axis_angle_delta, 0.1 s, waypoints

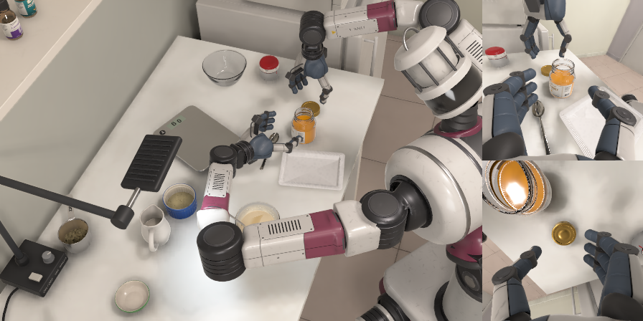R 722 28 83, -1 0 -100, 97 23 -1, 69, tips 0 -44 145, 23 43 147, 0 43 147, -23 43 147. L 635 188 98, 21 -94 -27, -97 -22 0, 84, tips 0 52 145, 23 -50 147, 0 -50 147, -23 -50 147. Camera -317 821 1379, 56 -29 -77, -53 -84 -7

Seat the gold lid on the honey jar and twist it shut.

right position: 0.1 0.1 -0.9; rotation: 0.34 -0.79 -0.51 1.0; gripper: 7.0; thumb: 0.0 -0.1 0.0; index: 0.0 0.0 0.0; middle: 0.0 0.0 0.0; ring: 0.0 0.0 0.0
left position: 0.0 -0.3 -1.0; rotation: 0.86 -0.19 0.47 0.6; gripper: 8.4; thumb: 0.0 0.0 0.0; index: 0.0 0.0 0.0; middle: 0.0 0.0 0.0; ring: 0.0 0.0 0.0
